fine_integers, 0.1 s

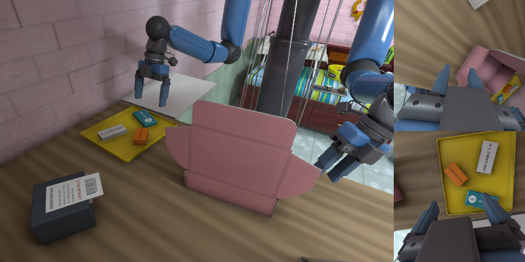R 397 -408 932, 28 -4 -96, -15 -99 -1, 94. L 532 139 929, 15 -35 -92, 33 -86 38, 40. Base. Camera 992 -31 1300, -77 -26 -58, -35 93 5
39682,-40826,93245,30834,-2362,4497,9375,53189,13901,92882,27100,5045,1199,4005,0,0,0

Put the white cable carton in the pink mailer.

36970,-44896,93513,30810,-2752,3864,9375,53129,13968,92886,27067,5055,1112,4004,4,-6,-1
